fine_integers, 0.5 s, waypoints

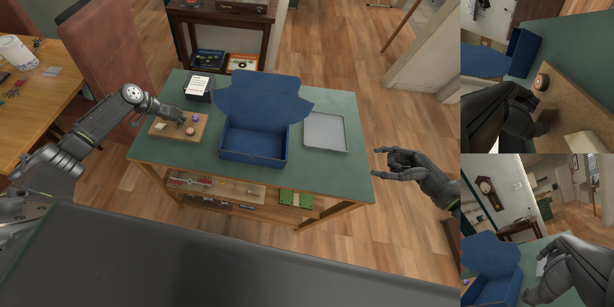R 390 -291 231, 23 85 -47, 97 -26 0, 35, tips 12 6 104, 12 72 105, 5 36 62, -9 34 56, -18 32 50. L 554 318 39, 42 0 -91, 0 100 0, 16, tips 13 -25 105, 20 -55 105, 5 -53 105, -8 -34 55, -18 -33 50. Base. Camera 117 13 629, 49 10 -87, 20 -98 0
38987,-29142,23052,-17924,-13774,-10816,3518,1237,631,10421,1193,7206,10524,540,3612,6219,-850,3392,5566,-1809,3245,5018,55421,31834,3857,8,27053,41,1595,1288,-2549,10497,1980,-5527,10513,527,-5281,10549,-819,-3385,5531,-1804,-3280,5006,0,0,0

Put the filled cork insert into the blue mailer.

38989,-29161,23044,-17918,-13775,-10827,3523,1245,634,10423,1197,7190,10525,542,3624,6161,-852,3394,5563,-1776,3294,4983,55417,31823,3852,9,27054,40,0,1377,-3788,10070,1911,-4728,10366,538,-4626,10324,-819,-3385,5331,-1778,-3324,4977,1,2,4
